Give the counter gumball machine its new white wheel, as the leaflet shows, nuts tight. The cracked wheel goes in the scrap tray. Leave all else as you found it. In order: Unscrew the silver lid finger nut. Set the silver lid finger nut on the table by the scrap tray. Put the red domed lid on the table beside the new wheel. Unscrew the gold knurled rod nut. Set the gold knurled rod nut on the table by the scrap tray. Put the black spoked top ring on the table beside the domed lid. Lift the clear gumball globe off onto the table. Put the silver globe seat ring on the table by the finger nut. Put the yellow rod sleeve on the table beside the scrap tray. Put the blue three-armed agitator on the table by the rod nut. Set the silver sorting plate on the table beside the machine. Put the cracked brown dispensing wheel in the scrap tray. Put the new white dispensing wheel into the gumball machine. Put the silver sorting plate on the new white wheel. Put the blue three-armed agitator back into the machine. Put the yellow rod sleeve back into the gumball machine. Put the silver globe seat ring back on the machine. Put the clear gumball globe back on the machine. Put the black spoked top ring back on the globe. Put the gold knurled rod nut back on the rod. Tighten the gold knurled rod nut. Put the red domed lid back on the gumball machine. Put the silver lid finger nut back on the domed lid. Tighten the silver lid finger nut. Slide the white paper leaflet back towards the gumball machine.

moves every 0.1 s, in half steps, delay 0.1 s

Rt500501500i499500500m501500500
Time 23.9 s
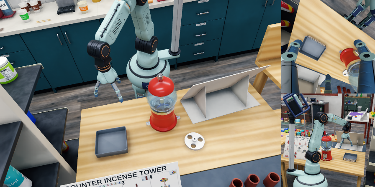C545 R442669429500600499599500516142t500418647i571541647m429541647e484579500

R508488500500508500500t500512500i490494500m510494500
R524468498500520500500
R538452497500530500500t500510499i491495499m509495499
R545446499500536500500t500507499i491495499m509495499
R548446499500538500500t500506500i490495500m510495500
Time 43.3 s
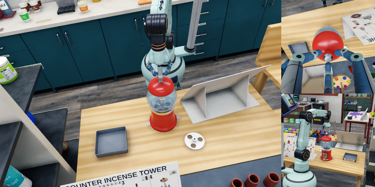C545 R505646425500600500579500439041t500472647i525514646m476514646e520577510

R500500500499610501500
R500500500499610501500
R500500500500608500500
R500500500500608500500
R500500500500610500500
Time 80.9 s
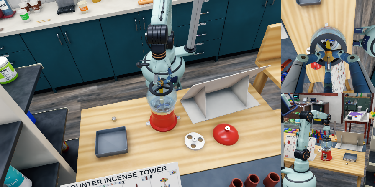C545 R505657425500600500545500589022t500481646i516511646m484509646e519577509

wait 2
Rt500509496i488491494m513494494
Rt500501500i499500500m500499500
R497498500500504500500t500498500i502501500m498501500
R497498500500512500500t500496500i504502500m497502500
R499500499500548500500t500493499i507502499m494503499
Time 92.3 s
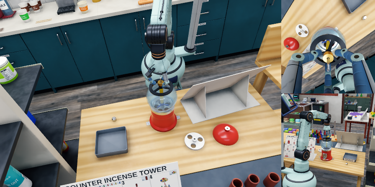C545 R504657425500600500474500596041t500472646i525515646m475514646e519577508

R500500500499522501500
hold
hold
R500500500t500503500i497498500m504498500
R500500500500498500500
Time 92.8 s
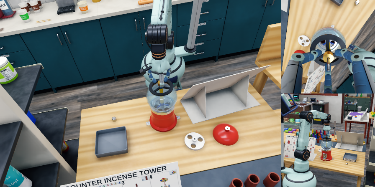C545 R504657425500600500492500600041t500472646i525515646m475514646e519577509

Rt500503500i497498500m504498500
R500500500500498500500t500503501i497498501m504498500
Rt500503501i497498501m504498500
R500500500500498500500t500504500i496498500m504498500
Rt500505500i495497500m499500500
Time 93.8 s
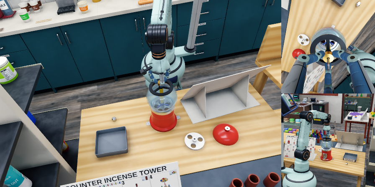C545 R504656425500600500486500599025t500482647i518511647m480511647e519577509

R500500500499396499500i482489490m520490490
R501500501499392499500t500515492i480488488m522489488
R500498500500392500500t500517491i478487487m525488486
R500498500500392500500t500518490i477487485m525488485
R499498501501390499500i478488486
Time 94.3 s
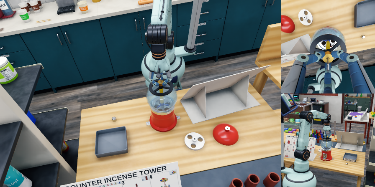C545 R504657425500600500408500540022t500482646i516509646m481509646e519577509

R499498501501392499500
R499498501499392499500
R497498500499390499500
R497498500501392499500
R497498500501390499500
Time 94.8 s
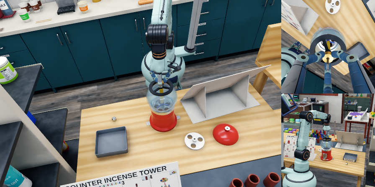C545 R505657425500600500418500443022t500481646i516509646m482509646e519577509

R497498500500390500500
R496498499499390499500
R496498499499390499500
R496498499500392500500
R497498497500392500500m524489486
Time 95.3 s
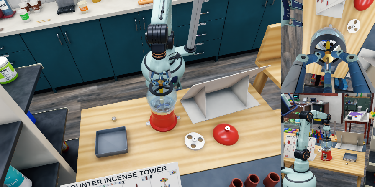C545 R505657426500600500505500400022t500481646i516508646m482509646e519577509

R496498496500390500500
R496498496500390500500
R497498497500392500500
R498498496499392499500
R498498496499392499500
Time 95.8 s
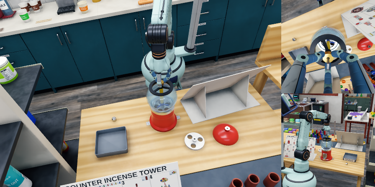C545 R504657426500600500583500444022t500482646i517508646m482510646e519577509

R498498496500390500500i476490486
R498498496500390500500
R500498494500390500500
R501498496499390499500
R501498496499392499500
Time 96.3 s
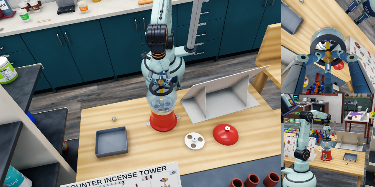C545 R504657426500600500591500542022t500482646i517509646m482510646e519577509

R500498497500398500500
R501498499500434500500
R501498499
hold
hold
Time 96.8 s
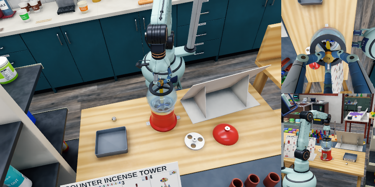C545 R504656425500600500544500590022t500482645i516510646m482510646e519577509

Rt500509496i487494494m513494494
Rt500501500i499500500m501500500
R501498499500502500500t500498500i502501500m498501500
R501498499500510500500t500496500i503502500m497502500
R501500499500546500500t500492500i506503500m495503500
R500500500500586500500i506504499m495503500
R500500500500604500500m497502500
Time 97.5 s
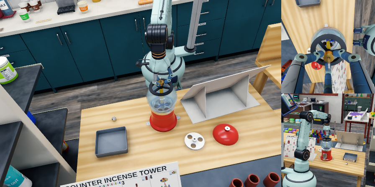C545 R504656425500600500556500583032t500477646i521512647m478512646e519577509

R500500500500608503500t500498500i502501500
R500500500500608503500
R500500500500606500500
R500500500500608500500
R500500500500608500500
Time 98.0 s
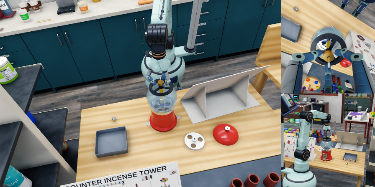C545 R504656425500600500599500488041t500472646i525514646m475514646e519577509

R500500500500608500500
R500500500501606501500
R500500500501606501500
R500500500499606501500
R500500500499608501500
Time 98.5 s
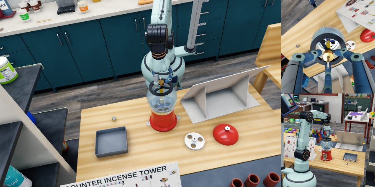C545 R504656425500600500552500415041t500472646i525514646m475514646e519577509

R500500500500606500500
R500500500500606500500
R500500500500608500500
R500500500500606500500
R500500500501608501500
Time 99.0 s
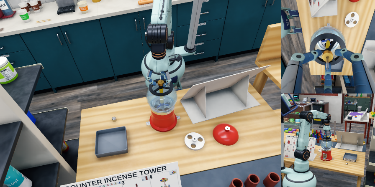C545 R504656425500600500456500410041t500472646i525514646m475514646e519577509

R500500500501606501500
R500500500499606501500
R500500500499608501500
R501500501500608500500
R500500500500608500500
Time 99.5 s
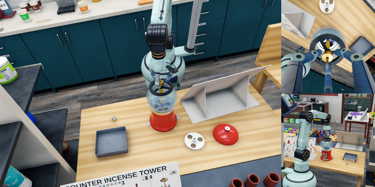C545 R504656425500600500400500499041t500472646i525514646m475514646e519577509

R499500501500606503500
R500500500500608503500
R500500500500606500500
R500500500500608500500
R500500500501600501500
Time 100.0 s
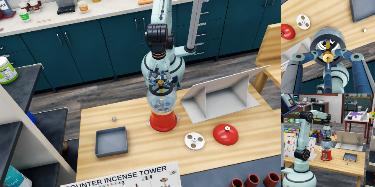C545 R504656425500600500446500584041t500472646i525514646m475514646e519577509

R500500500501562501500
hold
hold
hold
Rt500504500i496498500m504498500
hold
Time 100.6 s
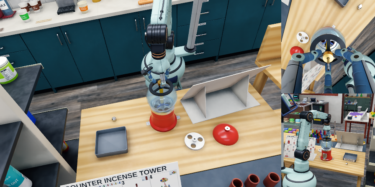C545 R504656425500600501480499598041t500472646i525514646m475514646e519577509

R500500500499498501500t500504500i496498500m504498500
Rt500504500i496498500m504498500
R500500500500498500500t500504500i496497500m504498500
Rt500504500i496497500m504497500
R500500500500498500500t500504501i496497500m499500500
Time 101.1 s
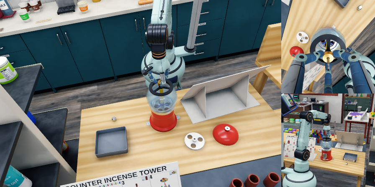C545 R504656425500600500479500598028t500479646i519511647m480511647e519577509

Rt500499500i499500499m501499499
R500502500500498500500t500506497i491495495m511494495
R500502500500490500500t500512494i484491491m519489491
R500500500499454499500t500513494i483490491m518490491
R501498499500416497500
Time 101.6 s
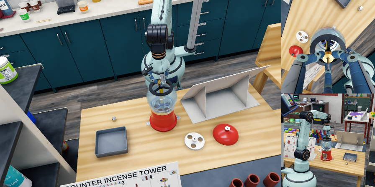C545 R504656425500600500475500597024t500481646i517510646m482510646e519577509

R501498499501398499500t500513494i483490491m519490490
R500498500500392500500t500515492i481489489m521489488
R500498500499392499500t500517491i479487487m523488486
R500498500499392499500i478487487m524487486
R500498500500394500500
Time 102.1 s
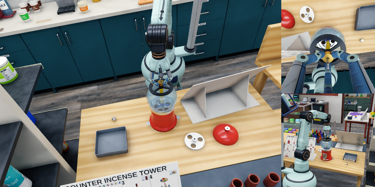C545 R504656425500600500405500532023t500481646i516509646m482510646e519577509

R499498501500392500500i479487487
R499498501501394499500
R499498501501394499500
R497498500501392499500
R497498500499394499500
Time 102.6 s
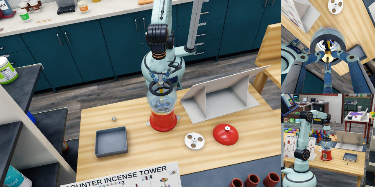C545 R505656425500600500417500445023t500481646i516509646m482509646e519577509

R497498500499394499500
R497498500500392500500
R497498500500394500500
R497498500501392499500t500519490i478489487m522488487
R496498499501392499500
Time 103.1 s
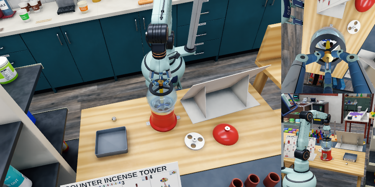C545 R505656425500600500510500401023t500481646i517508646m483509646e519577509

R497498497500394500500
R497498497500392500500
R497498497499392499500
R497498497499392499500
R497498497500392500500
